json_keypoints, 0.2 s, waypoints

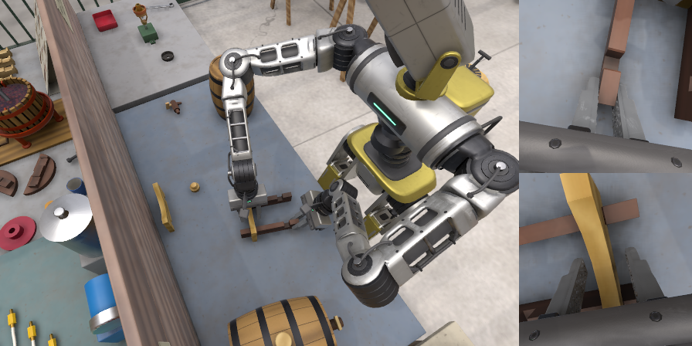R 432 -71 819, 7 22 -97, 96 -29 0, 42. L 313 14 801, 55 -17 -82, -28 -96 1, 15. Base. Camera 565 266 1708, -23 -45 -86, -88 47 -1
{"right": {"points": [424.1, -97.0, 935.5, 402.1, -61.5, 818.8, 461.7, -79.8, 818.6]}, "left": {"points": [247.8, 34.0, 899.9, 308.4, -3.0, 801.6, 318.4, 30.7, 801.3]}, "base": [0.0, 0.0, 0.000]}

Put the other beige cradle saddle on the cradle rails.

{"right": {"points": [424.1, -96.9, 948.5, 402.1, -61.5, 831.8, 461.7, -79.8, 831.6]}, "left": {"points": [248.0, 34.3, 899.8, 310.7, 4.4, 801.5, 316.4, 23.6, 801.3]}, "base": [-0.2, 0.0, 0.000]}
